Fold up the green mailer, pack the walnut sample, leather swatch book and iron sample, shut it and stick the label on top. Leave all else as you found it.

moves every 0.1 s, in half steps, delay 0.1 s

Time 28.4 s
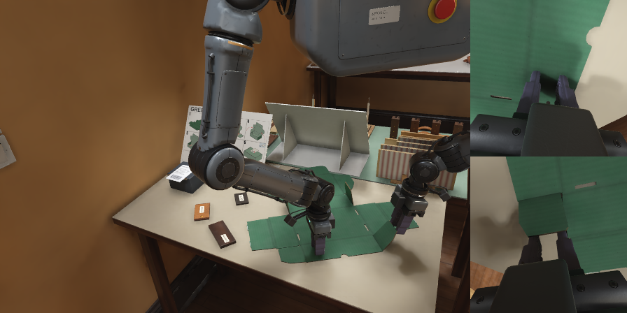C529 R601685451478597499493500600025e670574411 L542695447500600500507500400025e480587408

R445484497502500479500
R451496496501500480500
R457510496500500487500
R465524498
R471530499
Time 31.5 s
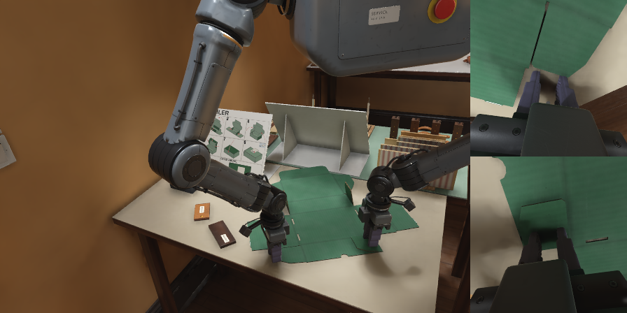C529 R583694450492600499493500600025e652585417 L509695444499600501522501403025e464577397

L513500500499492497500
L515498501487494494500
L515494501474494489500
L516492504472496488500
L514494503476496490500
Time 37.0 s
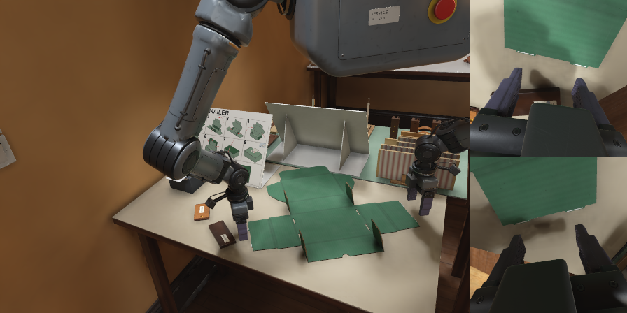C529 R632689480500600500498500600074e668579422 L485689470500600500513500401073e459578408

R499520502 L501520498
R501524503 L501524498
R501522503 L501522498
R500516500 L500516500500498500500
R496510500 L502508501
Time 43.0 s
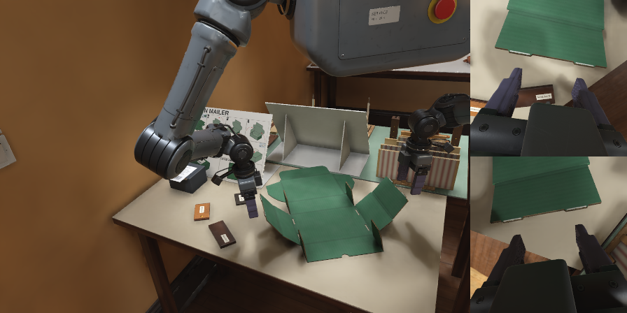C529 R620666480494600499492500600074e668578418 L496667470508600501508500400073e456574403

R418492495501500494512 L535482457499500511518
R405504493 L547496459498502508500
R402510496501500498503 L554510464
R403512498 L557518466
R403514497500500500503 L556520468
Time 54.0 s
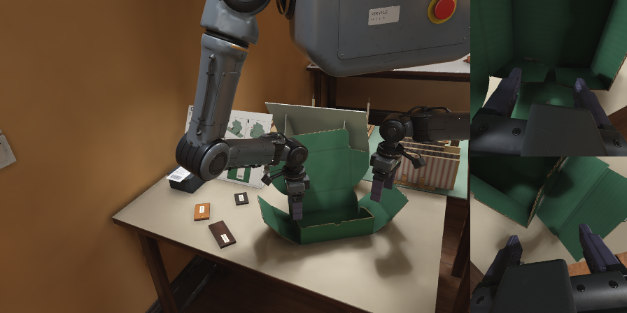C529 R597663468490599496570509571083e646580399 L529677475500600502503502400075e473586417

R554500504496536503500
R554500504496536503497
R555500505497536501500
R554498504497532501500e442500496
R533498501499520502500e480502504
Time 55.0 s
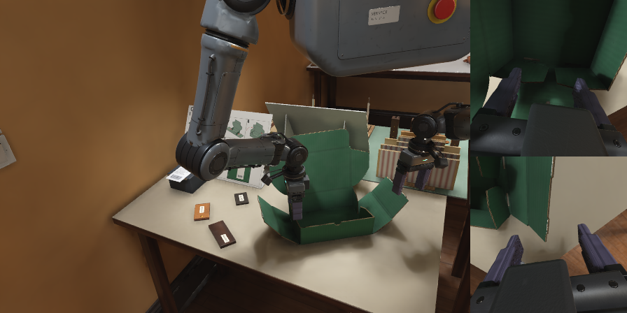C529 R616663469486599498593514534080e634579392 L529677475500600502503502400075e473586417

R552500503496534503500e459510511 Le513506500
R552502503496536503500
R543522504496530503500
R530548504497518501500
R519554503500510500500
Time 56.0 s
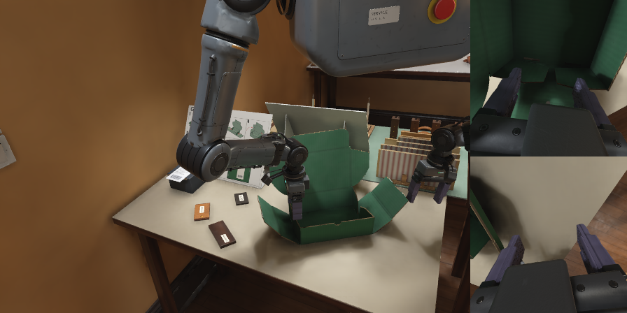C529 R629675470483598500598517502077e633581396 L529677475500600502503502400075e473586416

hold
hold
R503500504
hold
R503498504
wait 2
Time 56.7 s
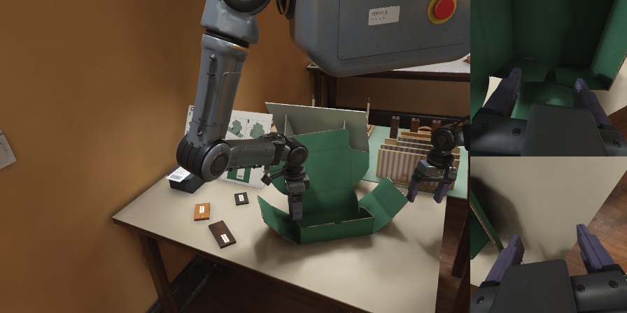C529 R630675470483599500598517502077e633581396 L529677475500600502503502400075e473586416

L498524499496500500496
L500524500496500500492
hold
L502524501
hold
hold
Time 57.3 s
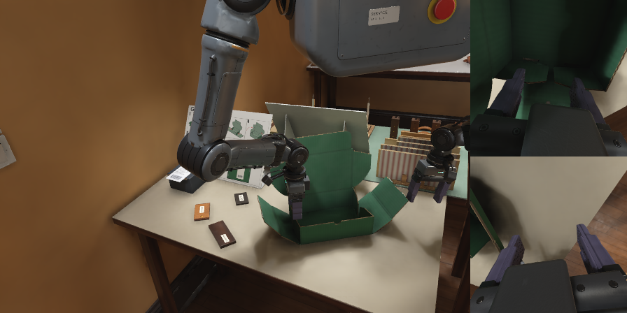C529 R629675470483599500598517502077e633581396 L530678475499600501503501400065e474587417

hold
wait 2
R483494516500494500500 L502520501496500498497
R465488530500488500500 L500520500
R460480522500490500500
R462474504
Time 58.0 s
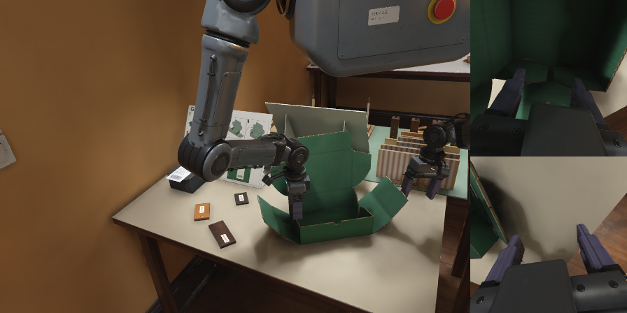C529 R624673474483598499598517508077e632582398 L530678475499600501503501400065e474587416

R462472496
R458474499 L500518500
R445472499501500494500
R428470497502500487500
R422476495501500485500
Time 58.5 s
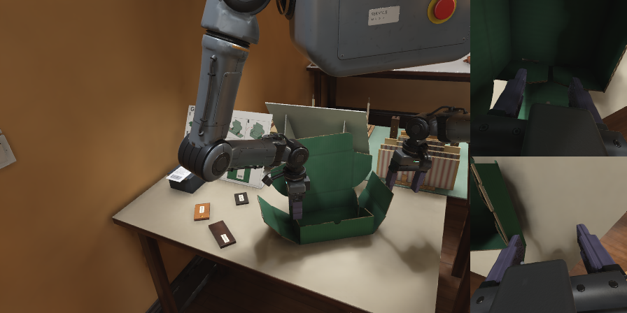C529 R611665474486599499599514509077e630580395 L530678475499600501503501400061e474587416

R427484495501500485500
R448494497501500485500
R469504496502500487500
R476512495501500494500
R473516496
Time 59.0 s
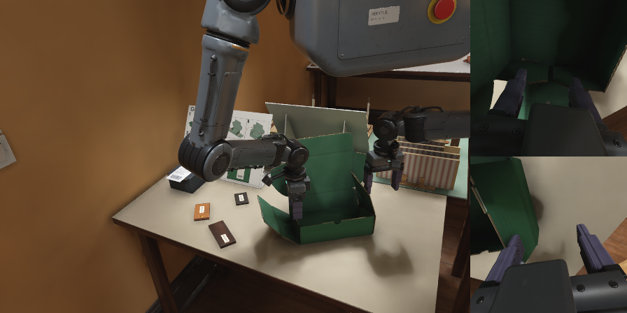C529 R596663472500600500600500508077e653581407 L530678475499600501503501400061e474587416

R468520497
R468526497
R472532497
R476538499
R483540498
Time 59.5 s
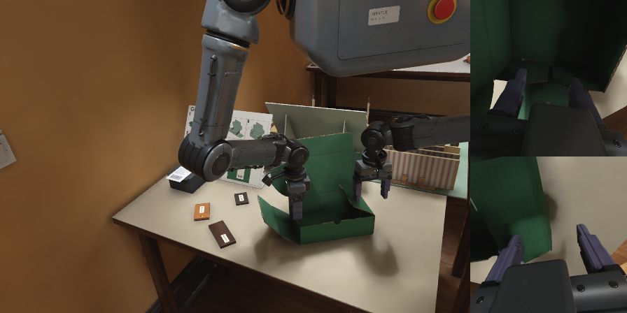C529 R588670471500600500600500508077e653584415 L530678475499600501503501400061e474587416

R487540498
R493540501
R496540500
R500538500
R502538501
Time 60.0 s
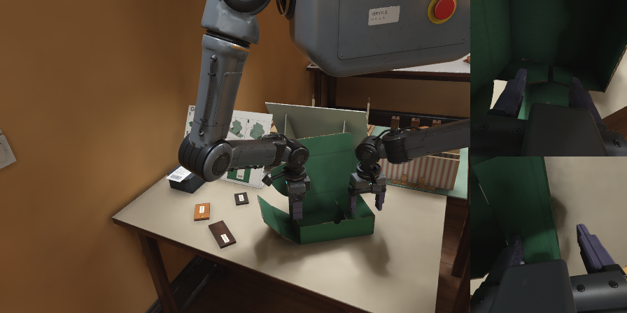C529 R585681471500600500600500508077e649587419 L530678475499600501503501400061e474587416

R504538500
R504536500499500497463
R504524500499500493500
R504512502501500489460
R504506502503500490500
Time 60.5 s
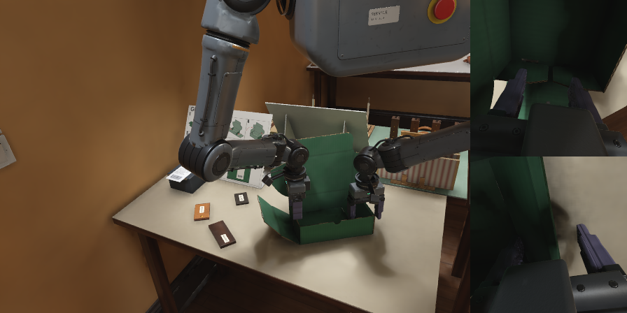C529 R585689471502600500600498508077e646588423 L530678475499600501503501400061e474587416

R504502502502500492500
R504502500500500487460
R506502501501500485460
R508500502501500489460
R510502503
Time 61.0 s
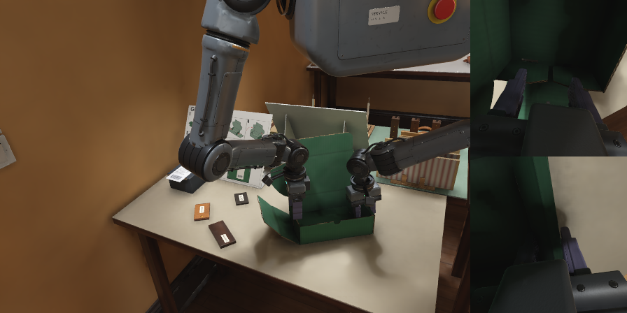C529 R585690471511599501599489509033e645589429 L530678475499600501503501400061e474587416

R514506503
R515506501
R514506503
R508506502
R504510500500500491500
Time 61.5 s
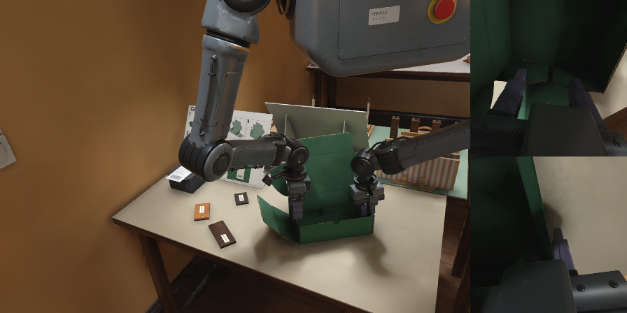C529 R587690471510600501599490509015e646589427 L530678475499600501503501400062e474587417

R503516499501500494500
R503522499500500496500
R501526498500500496500
R503532499500500496500
R503536499
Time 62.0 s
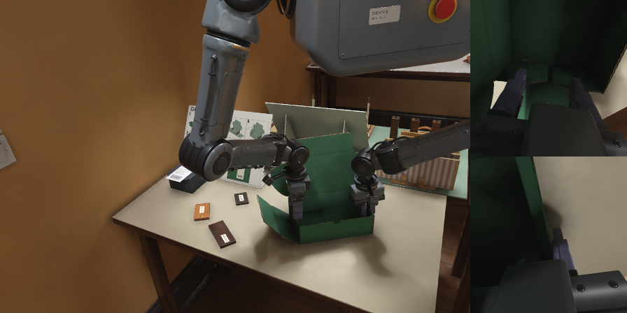C529 R587690472508600501599492508016e646589426 L530678475499600501503501400062e474587417

hold
hold
hold
R497514501497500505500 L497492496
R496506504497500514500 L496468496
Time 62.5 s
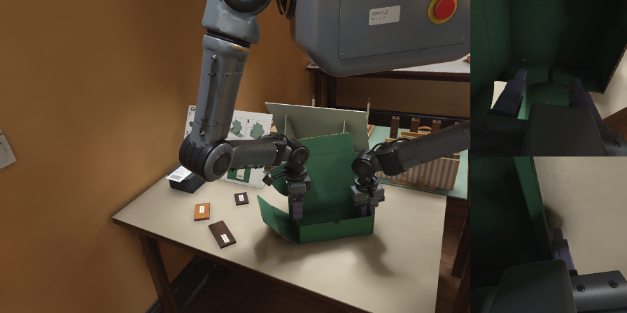C529 R587691472506600501599494509015e646589426 L530678475499600501503501400062e474587417

R497502505500500509500 L493442496499492497500
R499502506 L485434499499482497500
R500502504500500500500 L474456494496474498500
L466484492496468498503
L464496491497466496500
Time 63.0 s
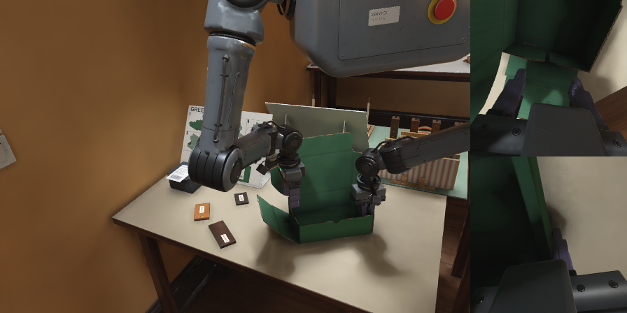C529 R587691472500600500600500509013e645589423 L525665474502600499518499402062e480587404

L464500491497464496504
L467502490496464498500
L466502492496464498500
L466500492497464496500
L465500489497466496500
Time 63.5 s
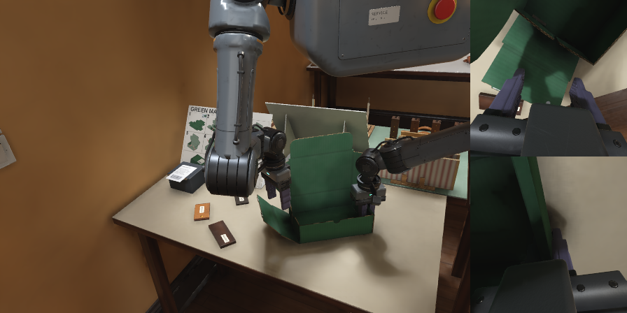C529 R587691472500600500600500509013e645588423 L515665471506600497553494415066e491585392

L465502489496466498500
L466502492496464498503
L466500492496466498500
L466500492496466498505
L466500492499464497500
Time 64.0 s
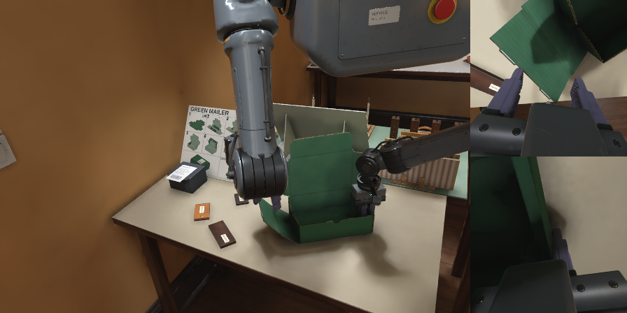C529 R587691472500600500600500509013e645588423 L506665469509599496576491435071e502584389

L466500492499464497500
L464500491496466498500
L468500493496468498500
L481500497498480499500e515502510
L494500499e480504504
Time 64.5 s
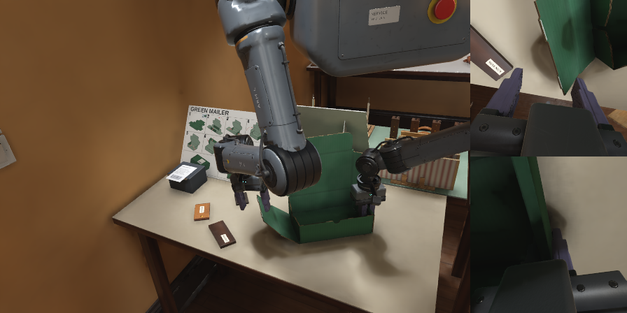C529 R587691472500600500600500509013e645588423 L497665466513599498592487463071e516584391

R498502499500500500500 Le464506500
L498502499500500500503e462504499
L488502496498488499500e483504507
L474500494497474496500e516506517
L468500493497466496500
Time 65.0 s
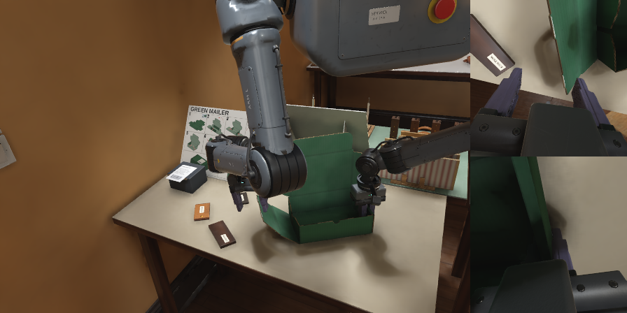C529 R586691472500600500600500509013e645588423 L495665466513599498594487470074e510584391

L466500492497464496500
L466502492497464496500e530508530
L467506490497466496500e509508522
R500502500 L472524493496472498500e479502498
L482548496498482499500e453498477
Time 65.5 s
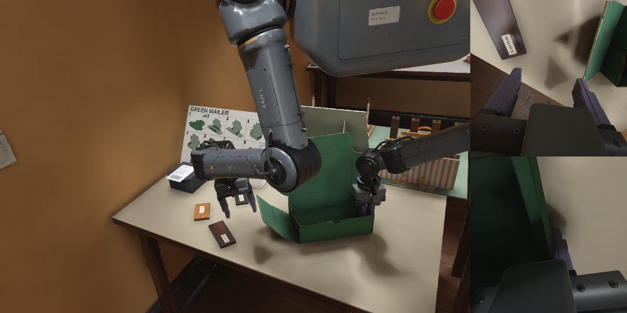C529 R586691472500600500600500509013e645588423 L486666464517599501598483503074e518586398

L488554496500492500500
L496546498500498500500
L519520503
L541492503
L548476502
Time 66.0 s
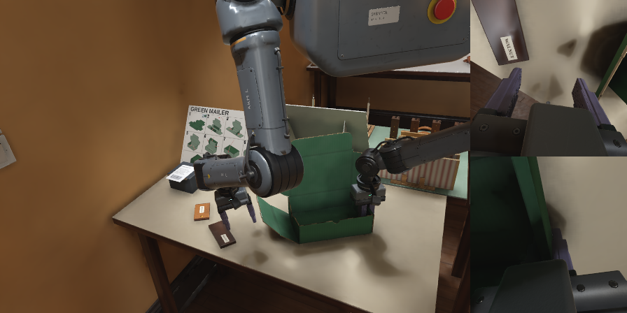C529 R586691472500600500600500509013e645588423 L488675464518598501598482508074e510585393

L543468504
L543468504500500500503
L545472504500500500503
L555472505499500506503
L572470509499500511503
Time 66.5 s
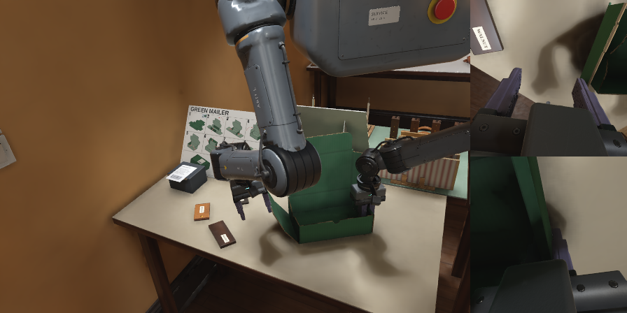C529 R586691472500600500600500509013e645588423 L500668465517599501598483509074e516583389

L577474507500500513503
L577482507499500515500
L561492503499500515500
L538504501500500513500
L526512497498500508500
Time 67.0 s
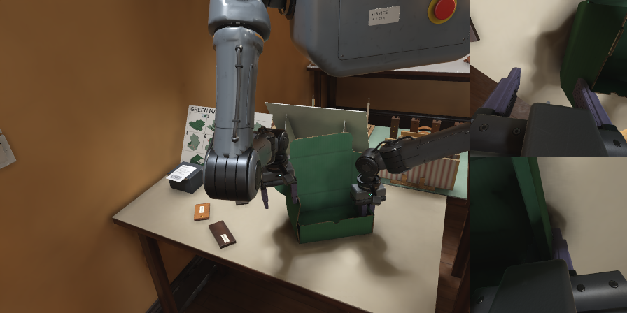C529 R586691472500600500600500509013e645588423 L518663467502600501600498509077e490581385

L530516499
L533520501
L532524503
L530530502
L528536503
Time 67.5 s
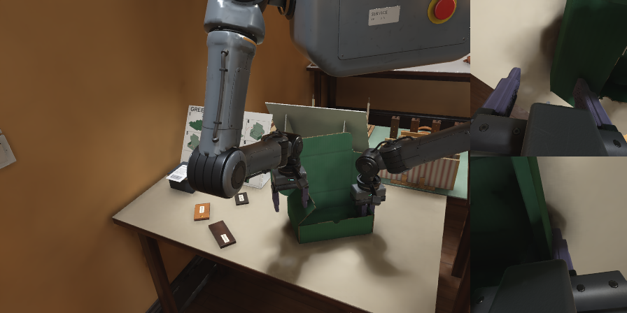C529 R586691472500600500600500509013e645588423 L526668467500600500600500509077e482583393

L521540502
L515540501
L509540500
L504540500
L503540499
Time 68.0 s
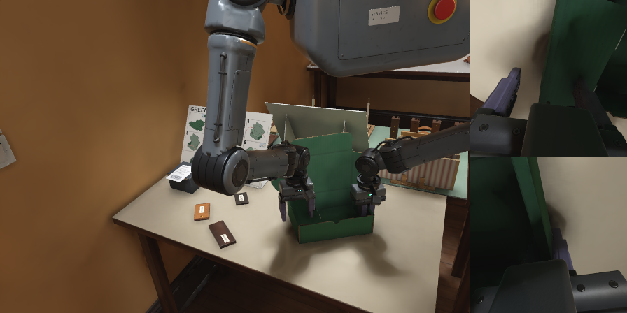C529 R586691472500600500600500509013e645588423 L530679467500600500600500509077e483586399

L500538500
L498536499
L496536498499500502463
L498528499499500506500
L497514501499500511460
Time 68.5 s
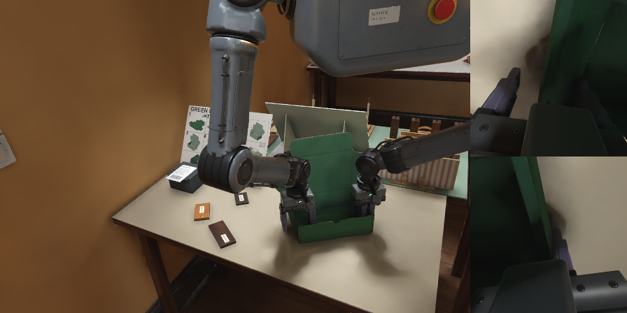C529 R586691472500600500600500509013e645588423 L530689467499600499600501509077e485587403

L497506501499500511500
L498502499500500509500
L498502499499500511460
L496502500499500515460
L491502500499500511462
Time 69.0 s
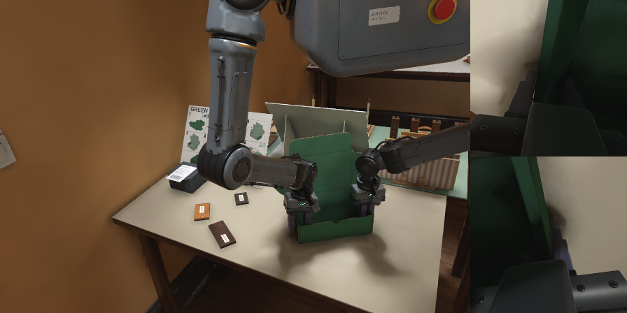C529 R586691472500600500600500509013e645589423 L530690467490599499599510509035e485589409

L489504499
L487506496
L484506496
L486506497
hold
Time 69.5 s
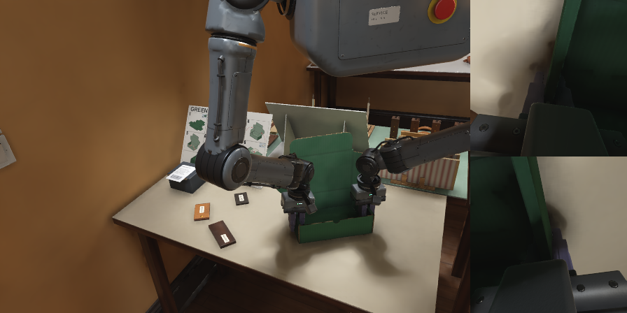C529 R586691472500600500600500509013e645588423 L528690467492600499599508509015e484588408

L496512498
L496518498498500508500
L498524499500500504500
L499528497500500504500
L499530497
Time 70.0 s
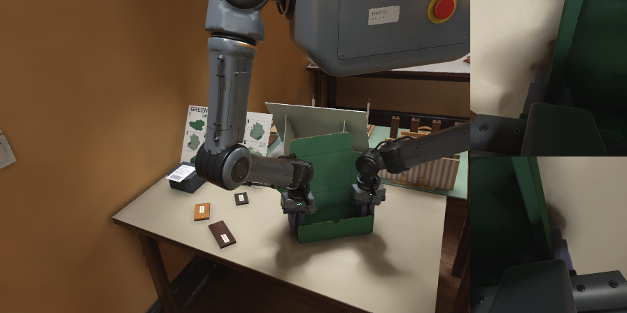C529 R586691472500600500600500509013e645588423 L528690467492600499599508509015e484588408

L499534497
L497534496
hold
hold
hold
R501502503 L501516498498498495500
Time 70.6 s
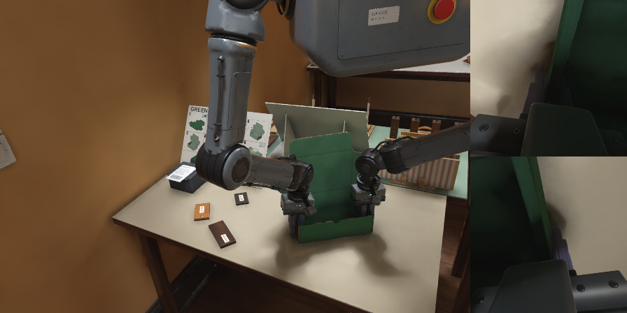C529 R586691472500600500600500509013e645588423 L528691468492600500599508509015e484588408

R500502504500500500519 L504506502499498484517
R499502506 L501504503
L499504502500500500500
hold
hold
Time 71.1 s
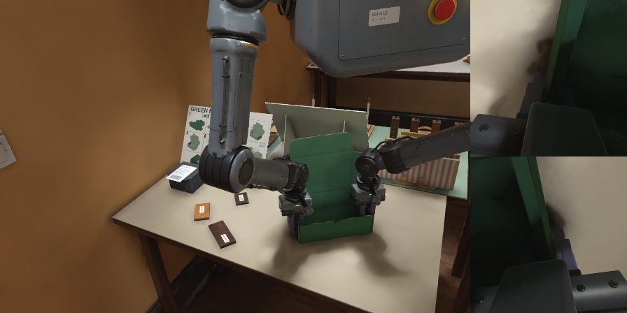C529 R586692473500600500600500509027e645589423 L529692468500600501600500509027e486588405

hold
R500496500 L500496500
R500476500e514494498 L500476500
R500452500 L498452499
R501426498 L500426500
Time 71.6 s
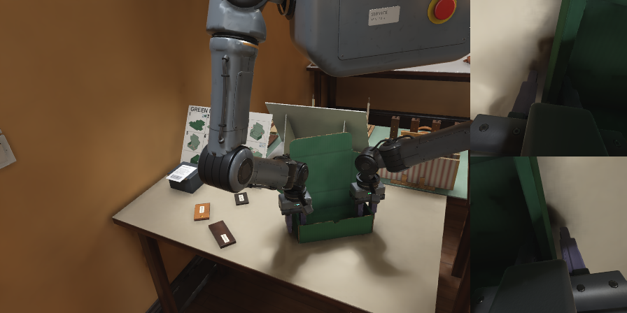C529 R586689473500600500600500509032e646588423 L529689468500600500600500509032e485587404

R503410499500496500500 L496412500500498500507
R511424501501484503500 L469428500498496499500
R521448502503472504503 L436452502498492499516
R524470501503466504500 L415476500500488500500
R525484504503464504504 L403494501500486500518
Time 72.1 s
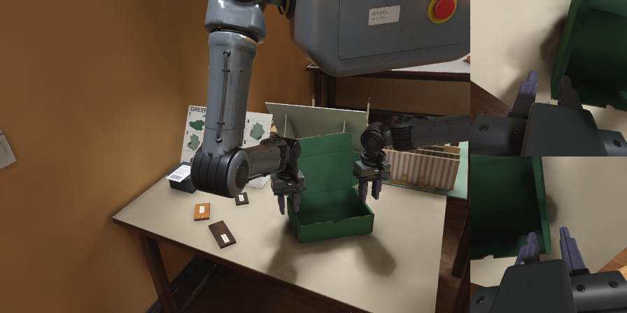C529 R588670473498600501598501520032e653584416 L522670468500600500599500512039e484583392

R524490505502464505500 L399504501500486500500e531494473
R525492504502466505505 L399504501499486502509e532498485
R524494501504466506500 L397502500499486502500
R526494502504464504500 L401502502500486500509
R527492504503464504500 L401504502502486501500
